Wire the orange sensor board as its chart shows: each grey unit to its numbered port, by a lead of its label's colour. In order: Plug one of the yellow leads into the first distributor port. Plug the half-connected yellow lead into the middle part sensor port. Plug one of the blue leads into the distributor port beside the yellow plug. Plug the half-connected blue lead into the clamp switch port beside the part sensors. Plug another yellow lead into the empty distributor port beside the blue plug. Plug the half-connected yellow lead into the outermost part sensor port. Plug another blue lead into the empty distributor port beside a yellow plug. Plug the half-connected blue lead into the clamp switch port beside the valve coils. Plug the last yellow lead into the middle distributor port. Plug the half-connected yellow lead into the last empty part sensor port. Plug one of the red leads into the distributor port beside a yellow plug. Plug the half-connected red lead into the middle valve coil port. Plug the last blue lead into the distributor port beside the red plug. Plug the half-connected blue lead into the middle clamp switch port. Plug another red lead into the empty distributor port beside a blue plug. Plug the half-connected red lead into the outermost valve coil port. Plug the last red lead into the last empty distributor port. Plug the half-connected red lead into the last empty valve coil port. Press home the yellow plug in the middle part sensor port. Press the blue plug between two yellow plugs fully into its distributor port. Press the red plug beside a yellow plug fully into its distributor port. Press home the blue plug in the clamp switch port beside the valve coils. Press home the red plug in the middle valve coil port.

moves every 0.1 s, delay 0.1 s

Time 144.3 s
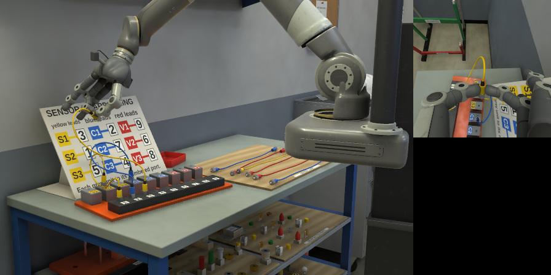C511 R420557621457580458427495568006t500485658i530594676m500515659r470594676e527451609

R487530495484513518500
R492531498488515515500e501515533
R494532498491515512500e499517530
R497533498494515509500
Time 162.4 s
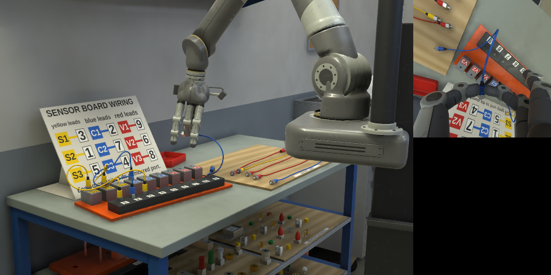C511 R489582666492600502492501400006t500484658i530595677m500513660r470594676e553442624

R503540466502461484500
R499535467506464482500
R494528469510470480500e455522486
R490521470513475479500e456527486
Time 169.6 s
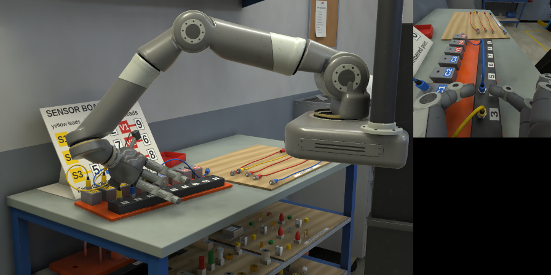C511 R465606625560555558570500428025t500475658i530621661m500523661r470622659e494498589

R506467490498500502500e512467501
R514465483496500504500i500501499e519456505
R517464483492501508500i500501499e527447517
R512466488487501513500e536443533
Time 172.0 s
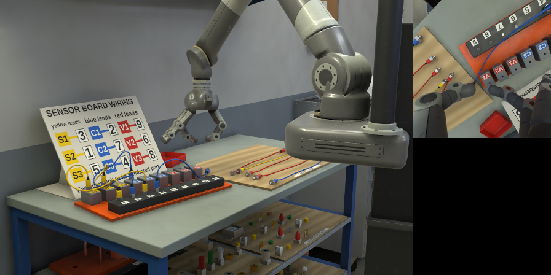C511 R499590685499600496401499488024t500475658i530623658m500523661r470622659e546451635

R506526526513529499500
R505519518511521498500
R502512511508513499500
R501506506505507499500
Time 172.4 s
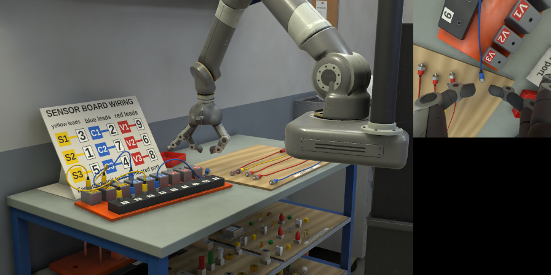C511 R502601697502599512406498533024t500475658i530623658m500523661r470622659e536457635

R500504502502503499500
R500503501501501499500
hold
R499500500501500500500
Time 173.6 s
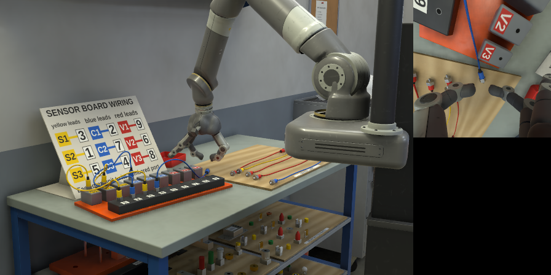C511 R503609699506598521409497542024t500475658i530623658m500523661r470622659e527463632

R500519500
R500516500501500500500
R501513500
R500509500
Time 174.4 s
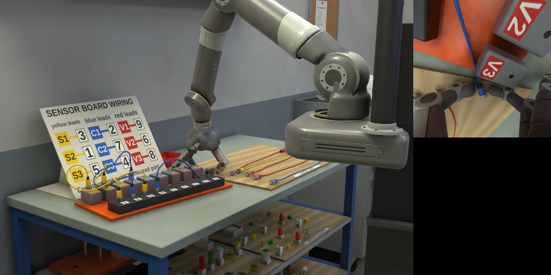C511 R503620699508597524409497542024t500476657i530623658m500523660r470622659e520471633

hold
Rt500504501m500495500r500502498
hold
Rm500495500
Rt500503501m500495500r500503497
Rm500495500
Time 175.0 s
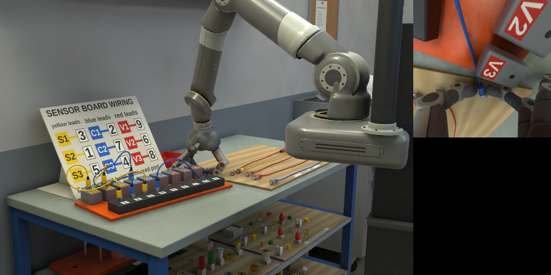C511 R503620699508597524409497542015t500479657i530623658m500518660r470621660e520471633

Rt500503501m500495501
Rt500498501m500499500
Rt500502499i500499500m500495497r500502498
Rt500505497i500496503m500490494r500499501
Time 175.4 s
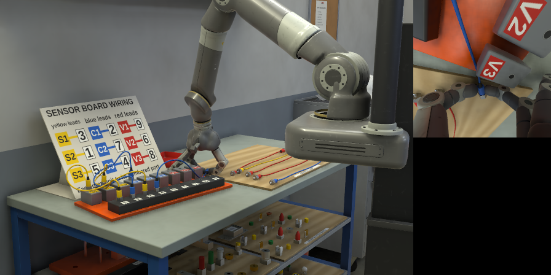C511 R503620699508597524409497542011t500480657i530623658m500514660r470620661e520471633

Rt500508496i500493506m500487492r500495504
R499500500t500507497i500494505m500488493r500493505
R499497500t500508497i500494504m500487493r500492506
R500492500t500508497i500494504m500487494r500492505
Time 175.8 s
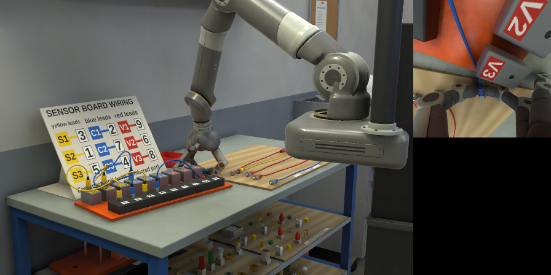C511 R503620699508597524409497542008t500481656i530615666m500512658r470614666e520471633

R500487500t500507498i500495503m500489495r500492505
R500484500t500504499i500493504m500493497r500494504
R500481500t500503499i500493504m500495497r500493504
R500482500i500493504r500495503
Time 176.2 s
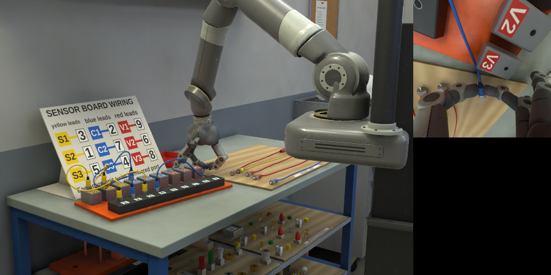C511 R503614699508597524409497542008t500481657i530606671m500513660r470605672e522468631

R500486500i500494503m500494497r500497501
R500493500r500498501
R500497500t500504499i500496502m500493497r500498501
Ri500496502r500497501
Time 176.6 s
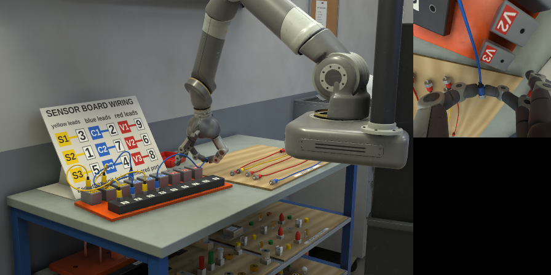C511 R503609699508597524409497542009t500481657i530599674m500513660r470600674e524464629

hold
hold
R494498496496502502500r500497501
R488494491492505504500
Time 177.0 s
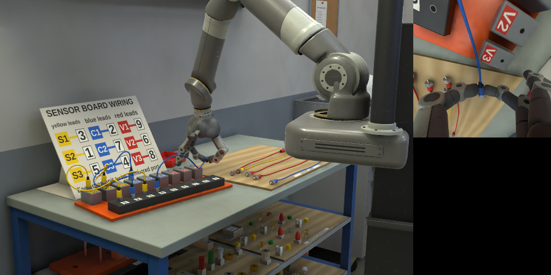C511 R502609699508597523409497542009t500481658i530596676m500513660r470597675e524463629

R483489487487508506500t500505498i500499500m500492496
R476487481482510510500t500504498m500493496
R469483476477513514500t500505497m500491495
R464480472474515518500t500506497m500490495
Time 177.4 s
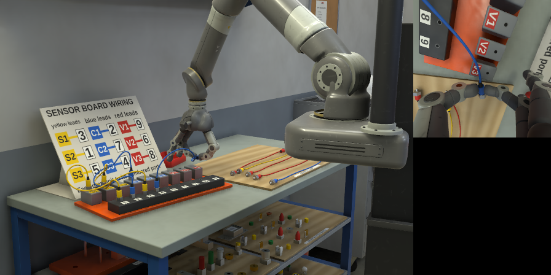C511 R493604691498600502416497554008t500482658i530595676m500513660r470595676e532461636

R462479470473515521500t500507497m500488494
R461479468473516523500t500508496m500487493
R462479466474516525500m500486492
R463481466476515526500t500509495m500485491e535511532
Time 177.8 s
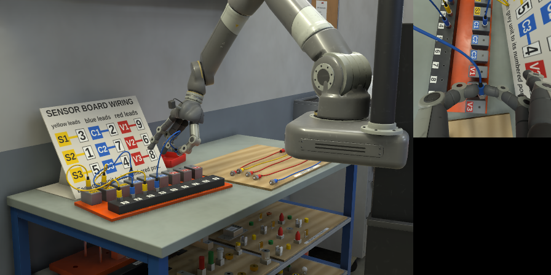C511 R475595677465588469432499573007t500482657i530595676m500513660r470595676e545462648

R466485469479514526500e533518533
R470492473482512524500e531525535
R478503480487510519500e525531533
R485512486491507514500
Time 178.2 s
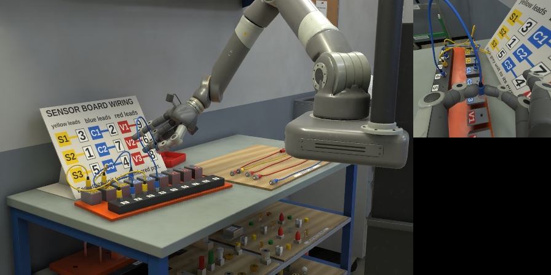C511 R461589663432560457447500585007t500482657i530595676m500512660r470595676e558468661

R492519492495504508500
R497522497498502504500
R500519499t500508497i500499500m500487493
R500513500t500505498m500491496r500498501
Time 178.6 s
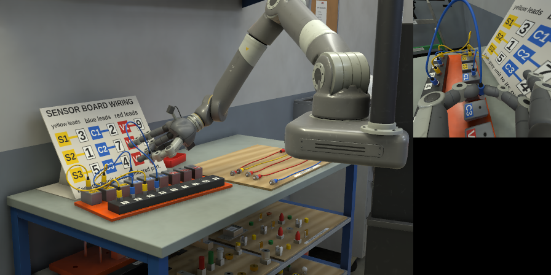C511 R457597661424550458451500587007t500482657i530595676m500512660r470595676e563481671

R500507500t500504499m500493497r500499501
R500505499t500504498m500492496
hold
R500501500
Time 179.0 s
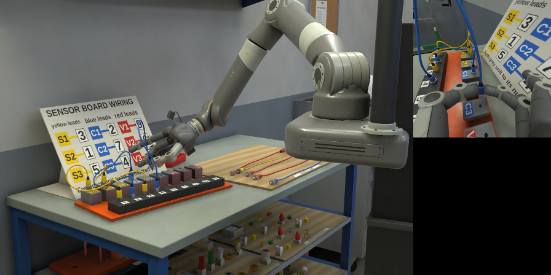C511 R457601661424550458451500587008t500482658i530594676m500513661r470594677e562484673

hold
hold
hold
R506504501
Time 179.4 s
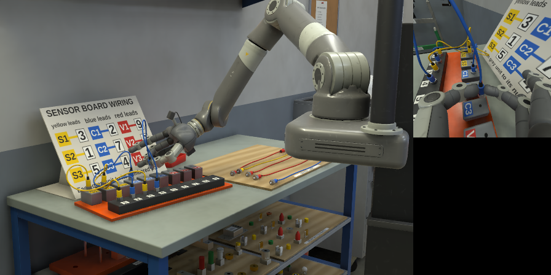C511 R457601661424550458451500587008t500482658i530594676m500513661r470594677e562485673

R510508502
R508508502
R503506501
R500504501
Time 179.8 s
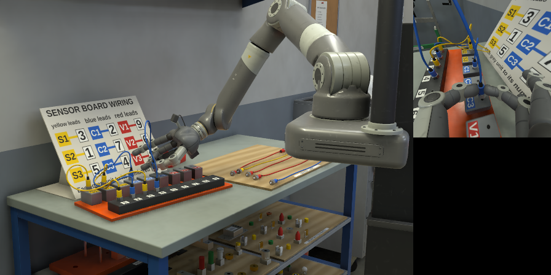C511 R460604661424550458451500587008t500482658i530594676m500513661r470594677e564486674

R501504501
R503502502
R504501503
R504502504t500505498i500501500m500491495r500501499
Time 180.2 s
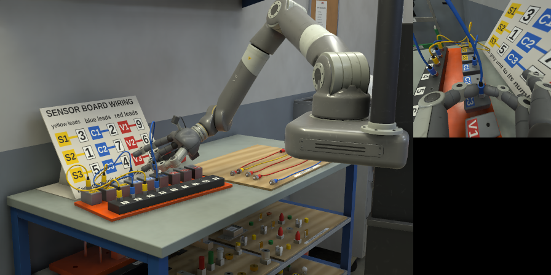C511 R461605662424550458451500587007t500482658i530594676m500513660r470594677e564487674

R504503504t500506497m500489494
R504503503t500507497m500488493
R504503503t500508496m500486492
Rm500485491
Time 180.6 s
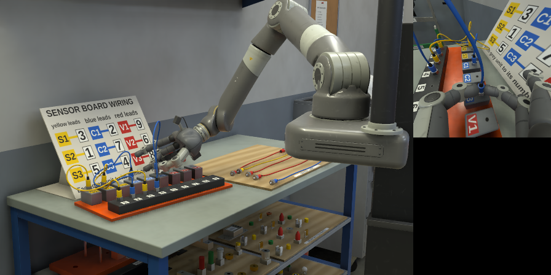C511 R462605663424550458451500587007t500482657i530595676m500512660r470595676e565488675

R502503502t500509496
hold
R501503501
hold
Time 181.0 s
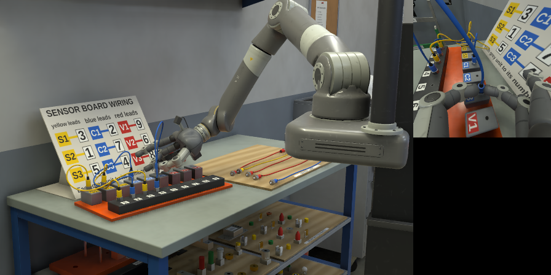C511 R462605663424549458451500587007t500483657i530595676m500512660r470595676e565488675

R500504501
R499504501
R499505501
R499507501
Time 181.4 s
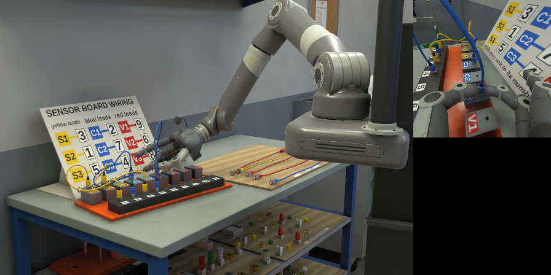C511 R462605663424549458451500587007t500483657i530595676m500512660r470595676e565488675

R499509501
R499511501
R498511501
R498512501
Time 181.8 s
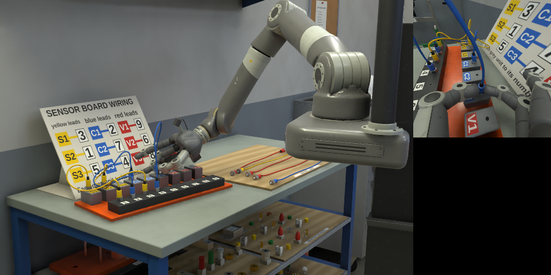C511 R462607663424549457451500587007t500483657i530595676m500513660r470595676e564489676

hold
hold
R499508501
R500504500
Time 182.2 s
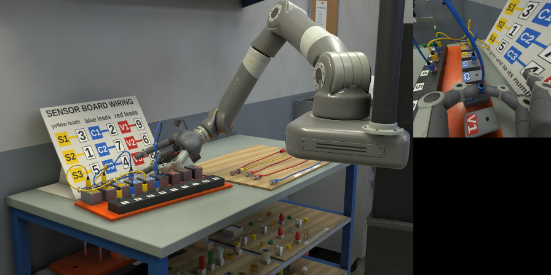C511 R462607663424549457451500587007t500482656i530595676m500512660r470595676e564490676

R500501500
R500499500
hold
R499499500t500507496i500499500m500486492r500499500
Rt500504498m500491495r500498501
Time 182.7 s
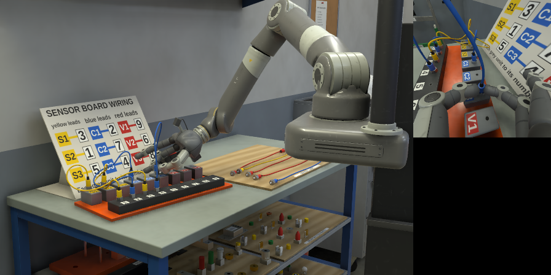C511 R462607663424550458451500587007t500483657i530594676m500512660r470595676e565489675

Rr500499501
Rt500503498m500493496
Rt500501500m500498499r500500499
Rt500499500m500501500r500500499
Rt500498500m500502500
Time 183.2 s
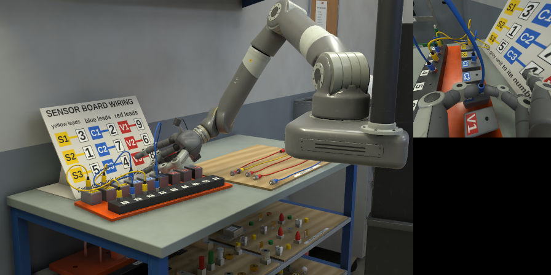C511 R462607663424550458451500587008t500482658i530594676m500513661r470593677e565489675

Rt500497500m500503500r500501500
Rt500496500m500504500
Rt500492500i500514493m500508500r500513494
Rt500495500i500517491r500517491
Rt500498500i500520488r500517490
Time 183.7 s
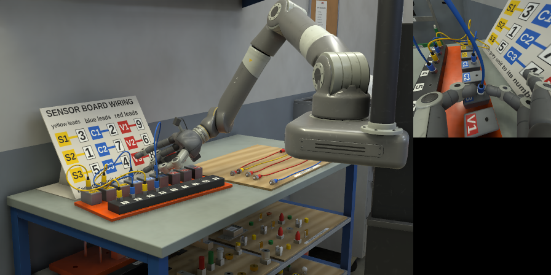C511 R462606663424550458451500587018t500477658i530597675m500518661r470597675e565489675

Ri500518488m500502499r500516489
R501499500i500512491r500513490
R504492502i500508494r500510492
R508483505500500499500
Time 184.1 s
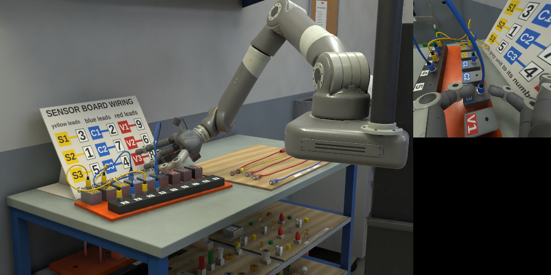C511 R462606663424550458451500587024t500475657i530622660m500522660r470619662e565489675

R512474508502500496500
R514468510505500492500i500504496
R514467512508500484500e493447464
R513469514512499478500e487446455
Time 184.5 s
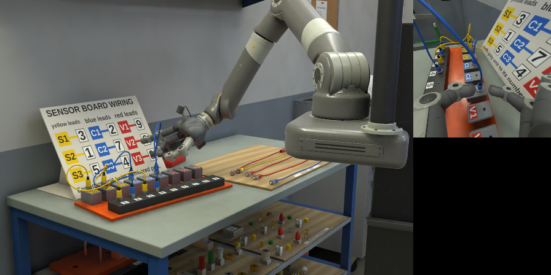C511 R467596667427556460452500588024t500475658i530622659m500523660r470624657e566475669

R512469515514500475500i500503497e480450448
R513470516513503474500e478456445
R514470516513506474500e479465448
R517472515511512476500i500503497e483472452
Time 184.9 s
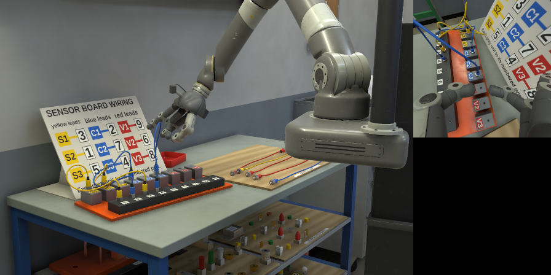C511 R474583674451583474454500589024t500475658i530621660m500523660r470624657e559454648

R520477514508523480500e487477455
R523484512505532485500
R525493509502538490500i500503497
R527501509501542493500
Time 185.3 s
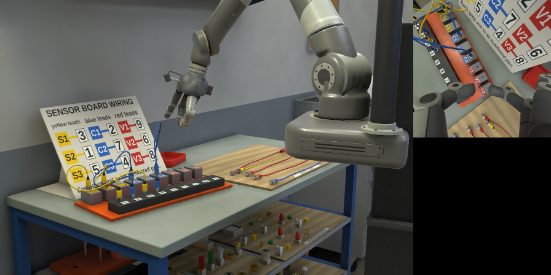C511 R483574680473596495485500599024t500475658i530620661m500523660r470624657e554444629

R530509513500543494500i500503497
R533516516499542493500i500503497
R537524520497541492500i500503497
R539528522495541491500i500503497
